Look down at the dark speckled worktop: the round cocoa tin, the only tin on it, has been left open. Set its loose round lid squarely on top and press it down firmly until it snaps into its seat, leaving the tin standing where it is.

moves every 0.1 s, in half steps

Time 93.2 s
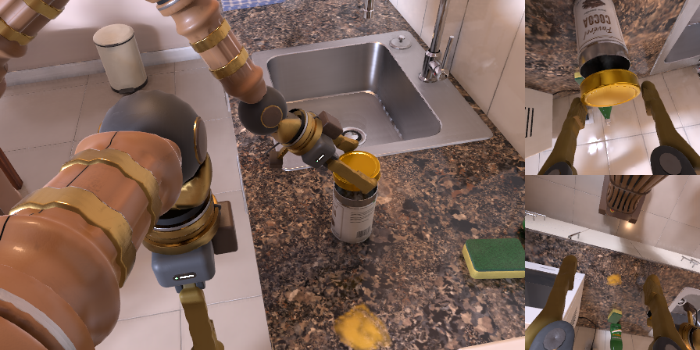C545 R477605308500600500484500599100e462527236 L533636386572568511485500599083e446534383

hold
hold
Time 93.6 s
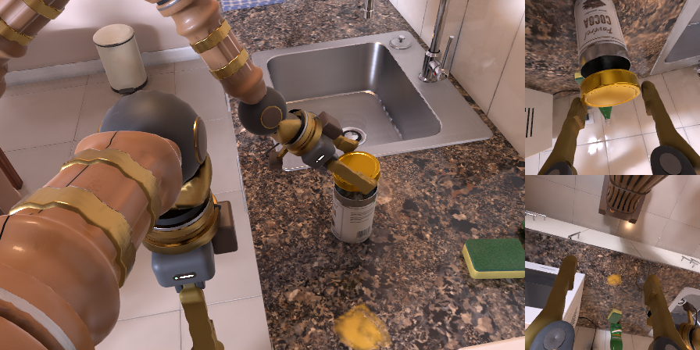C545 R477605308500600500484500599100e462527236 L533636386572568511485500599083e446534383

L491528498502498501500
L493534499
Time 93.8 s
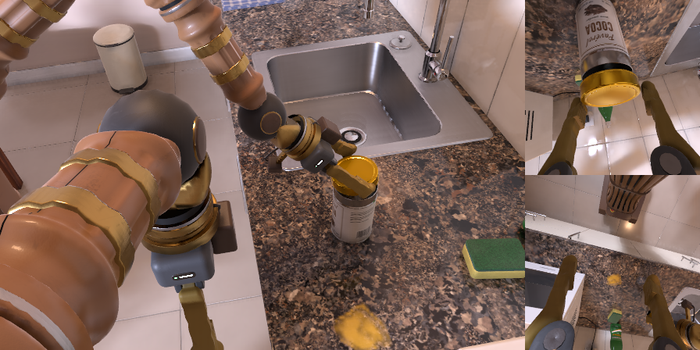C545 R477605308500600500484500599100e462527236 L532638386572569511484500599083e447535383

L496528499
L499516502
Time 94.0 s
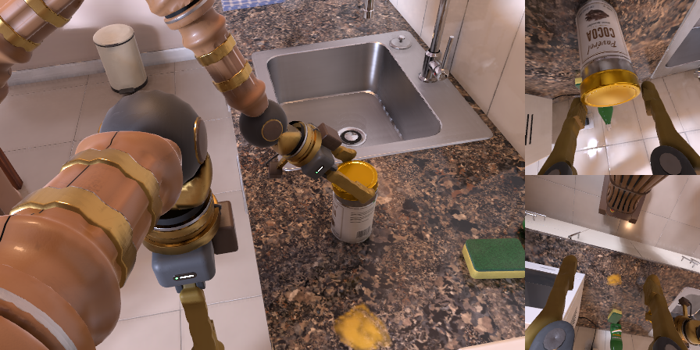C545 R477605308500600500484500599100e462527236 L532641386572569512484499599083e449537383

L505506504
L506502502499500504500
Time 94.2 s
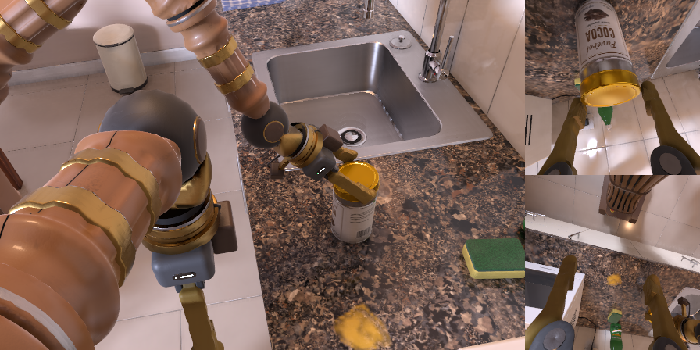C545 R477605308500600500484500599100e462527236 L533642386572569512484499599083e449538383

L503502503500500510500
L502502501498500512500
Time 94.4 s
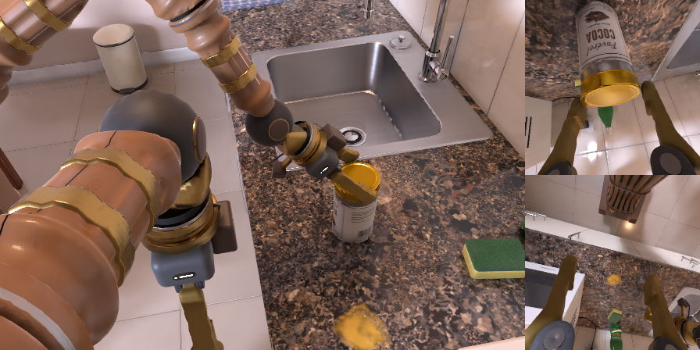C545 R477605308500600500484500599100e462527236 L534643386569571512484499599083e450539382

L500502503498500512500
L499502502497500513500
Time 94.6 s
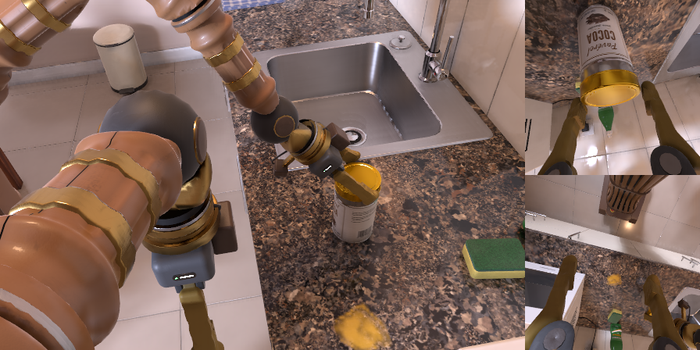C545 R477605308500600500484500599100e462527236 L534643386566574511484499599083e450538380

L499504502499500514500
L499508502
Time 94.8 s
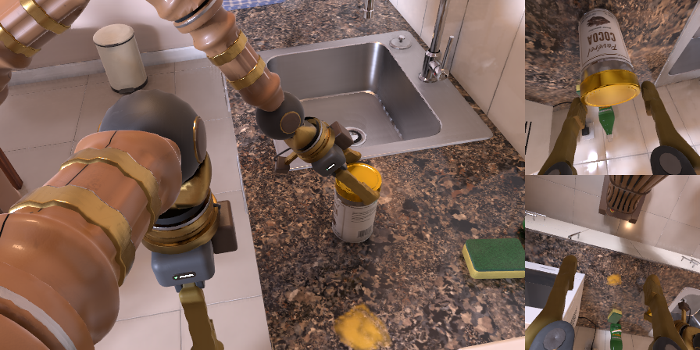C545 R477605308500600500484500599100e462527236 L534644386563577511484499599083e450538378

L497510500499500507500
L496508502
